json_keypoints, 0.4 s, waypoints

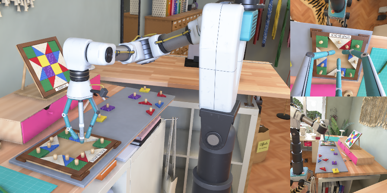R 442 59 76, 0 0 -100, 39 92 0, 28, tips 0 -20 200, 17 10 200, -17 10 200. Base. Camera -99 801 572, 37 -86 -36, -91 -41 4
{"arm": {"points": [442.3, 58.4, 196.1, 433.1, 37.1, 76.0, 451.8, 80.8, 76.2], "thumb": [0.0, -20.4, 199.6], "index": [17.3, 10.1, 200.0], "middle": [-17.2, 10.4, 199.9]}, "base": [0.0, 0.0, 0.000]}

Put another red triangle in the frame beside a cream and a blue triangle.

{"arm": {"points": [414.2, -107.6, 196.6, 410.0, -131.0, 76.6, 418.4, -84.4, 76.5], "thumb": [0.0, -20.2, 199.6], "index": [17.3, 9.9, 200.0], "middle": [-17.6, 10.2, 199.6]}, "base": [-0.2, -0.2, 0.000]}
